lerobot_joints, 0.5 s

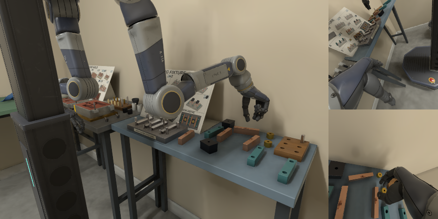R joints 40 16 -27 86 -4 -66 18, 515 -367 926, -2 0 -100, 87 -50 -1, 22, tips 15 28 125, 24 65 125, 6 66 125, -10 40 66, -21 40 59. L joints 78 -13 30 93 24 -115 -151, 53 321 837, 0 0 -100, -70 71 0, 96, tips 15 12 123, 21 -106 124, 4 -106 125, -13 -107 122, -28 -104 102. Torso joints 735. Base. Camera -251 -640 1203, 68 67 -30, 69 -72 -4
{"right_j1.pos": 40.4, "right_j2.pos": 16.4, "right_j3.pos": -27.3, "right_j4.pos": 85.6, "right_j5.pos": -4.0, "right_j6.pos": -65.6, "right_j7.pos": 18.4, "right_grip.pos": 23, "right_thumb_x.pos": 14.6, "right_thumb_y.pos": 28.5, "right_thumb_z.pos": 124.7, "right_index_x.pos": 23.6, "right_index_y.pos": 64.9, "right_index_z.pos": 125.4, "right_middle_x.pos": 6.5, "right_middle_y.pos": 65.5, "right_middle_z.pos": 125.2, "right_ring_x.pos": -9.7, "right_ring_y.pos": 40.2, "right_ring_z.pos": 65.7, "right_little_x.pos": -21.1, "right_little_y.pos": 39.6, "right_little_z.pos": 59.4, "left_j1.pos": 77.9, "left_j2.pos": -12.7, "left_j3.pos": 29.7, "left_j4.pos": 93.0, "left_j5.pos": 23.8, "left_j6.pos": -115.0, "left_j7.pos": -150.8, "left_grip.pos": 100, "left_thumb_x.pos": 15.1, "left_thumb_y.pos": 12.0, "left_thumb_z.pos": 123.1, "left_index_x.pos": 21.1, "left_index_y.pos": -105.7, "left_index_z.pos": 124.2, "left_middle_x.pos": 4.0, "left_middle_y.pos": -106.2, "left_middle_z.pos": 125.3, "left_ring_x.pos": -12.5, "left_ring_y.pos": -106.9, "left_ring_z.pos": 121.5, "left_little_x.pos": -28.1, "left_little_y.pos": -104.4, "left_little_z.pos": 102.2, "t1.pos": 734.8, "forward.pos": 0.0, "left.pos": 0.0, "turn_left.pos": 0.0}

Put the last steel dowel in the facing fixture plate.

{"right_j1.pos": 40.9, "right_j2.pos": 33.2, "right_j3.pos": -21.5, "right_j4.pos": 62.7, "right_j5.pos": -1.2, "right_j6.pos": -58.9, "right_j7.pos": 20.8, "right_grip.pos": 23, "right_thumb_x.pos": 14.6, "right_thumb_y.pos": 28.6, "right_thumb_z.pos": 124.7, "right_index_x.pos": 23.6, "right_index_y.pos": 64.8, "right_index_z.pos": 125.4, "right_middle_x.pos": 6.5, "right_middle_y.pos": 65.6, "right_middle_z.pos": 125.2, "right_ring_x.pos": -9.7, "right_ring_y.pos": 40.2, "right_ring_z.pos": 65.7, "right_little_x.pos": -21.8, "right_little_y.pos": 39.7, "right_little_z.pos": 59.0, "left_j1.pos": 77.9, "left_j2.pos": -12.7, "left_j3.pos": 29.8, "left_j4.pos": 93.0, "left_j5.pos": 23.7, "left_j6.pos": -115.0, "left_j7.pos": -150.9, "left_grip.pos": 100, "left_thumb_x.pos": 15.1, "left_thumb_y.pos": 12.0, "left_thumb_z.pos": 123.1, "left_index_x.pos": 21.1, "left_index_y.pos": -105.7, "left_index_z.pos": 124.2, "left_middle_x.pos": 4.0, "left_middle_y.pos": -106.2, "left_middle_z.pos": 125.3, "left_ring_x.pos": -12.5, "left_ring_y.pos": -106.9, "left_ring_z.pos": 121.5, "left_little_x.pos": -28.1, "left_little_y.pos": -104.4, "left_little_z.pos": 102.2, "t1.pos": 734.8, "forward.pos": 0.0, "left.pos": 0.0, "turn_left.pos": 0.0}
